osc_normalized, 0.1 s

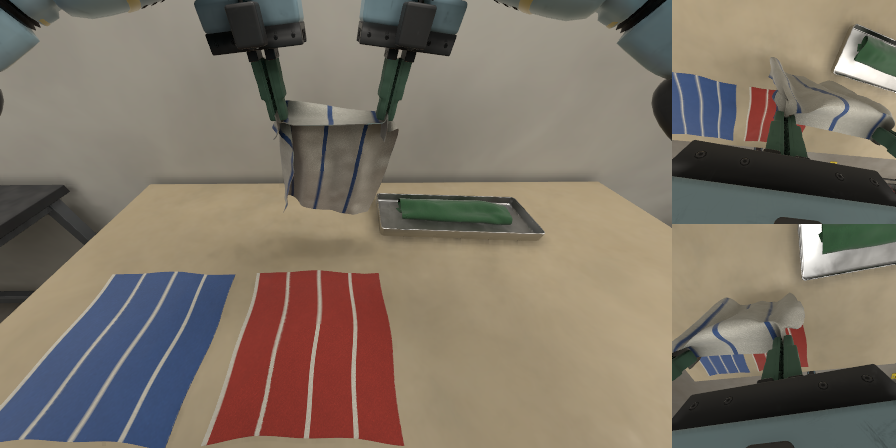R 565 -75 1183, 0 11 -99, 1 -99 -11, 2. L 565 86 1184, 0 -10 -100, -1 -100 10, 3. Base. Head 0 43. Camera 207 0 1287, 73 0 -68, 0 -100 0

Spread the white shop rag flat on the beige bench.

[0.000, -0.002, -0.003, 0.002, 0.000, -0.006, 1.00, 0.000, 0.000, 0.000, -0.001, 0.000, -0.008, 0.90, 0.000, 0.000, 0.000, 0.000, 0.000]
